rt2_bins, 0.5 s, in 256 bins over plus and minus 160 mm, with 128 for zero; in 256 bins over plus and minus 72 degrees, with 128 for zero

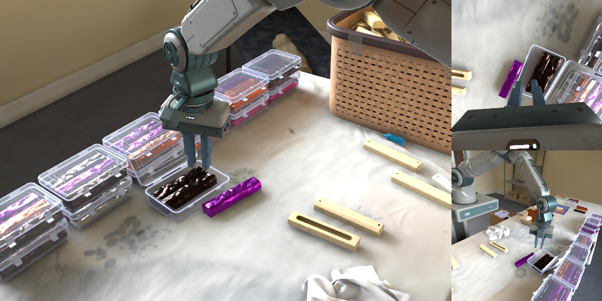R 677 -7 105, 1 -1 -100, 95 31 0, 18. Camera 181 566 641, 50 -66 -56, -81 -59 -3

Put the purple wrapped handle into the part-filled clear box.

0 119 115 126 128 128 188 184
